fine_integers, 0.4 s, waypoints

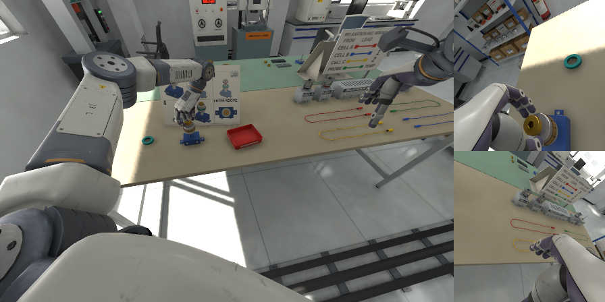R 593 -196 1138, 0 0 -100, 100 0 0, 96, tips 15 -12 123, 21 106 124, 4 106 125, -13 107 122, -28 104 102. L 570 402 949, 0 0 -100, 92 -39 0, 37, tips 15 -20 124, 24 -72 125, 6 -73 125, -10 -41 60, -21 -39 55. Head 22 49. Camera 122 29 1373, 61 25 -75, 37 -93 0
59312,-19599,113769,-22207,-22217,-5,9600,1495,-1202,12307,2111,10564,12424,395,10632,12533,-1254,10667,12163,-2814,10435,10223,57022,40165,94904,-26227,-17284,-90,3742,1505,-2027,12429,2362,-7244,12493,624,-7292,12519,-1008,-4095,6026,-2135,-3922,5502,3828,8516

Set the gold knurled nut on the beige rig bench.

59316,-19558,113778,-22223,-22202,1,9600,1492,-1200,12307,2112,10562,12425,393,10631,12533,-1256,10666,12164,-2815,10434,10224,57019,40252,94882,-30567,-7220,22,3657,1508,-2113,12429,2359,-7259,12491,620,-7321,12523,-997,-3909,6448,-2115,-3872,5870,3829,8516
